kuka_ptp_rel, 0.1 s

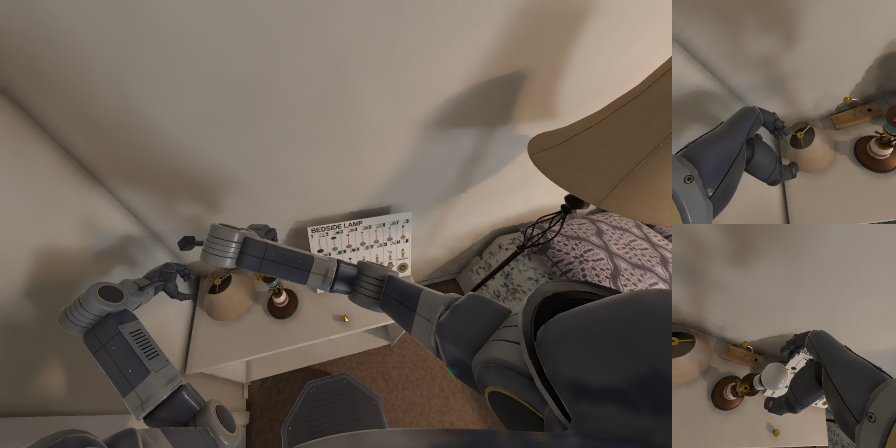R joints -23 48 -46 74 -3 -101 74, 488 113 381, 0 0 -100, 97 -25 0, 73, tips 16 1 124, 24 89 126, 6 88 125, -10 41 63, -21 39 57. L joints 17 10 16 103 20 -82 -16, 463 329 323, 4 -20 -98, -99 -17 0, 44, tips 15 -17 124, 24 -76 126, 6 -77 126, -10 -40 66, -21 -39 59. Torso joints 806. Base. Camera 109 -15 922, 62 -15 -77, -23 -97 0

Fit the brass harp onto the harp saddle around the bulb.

R: PTP_REL {A1 -0.14, A2 0.29, A3 0.14, A4 0.19, A5 0.09, A6 -0.46, A7 -0.11}
R: GRIP(70.0)
L: GRIP(44.5)
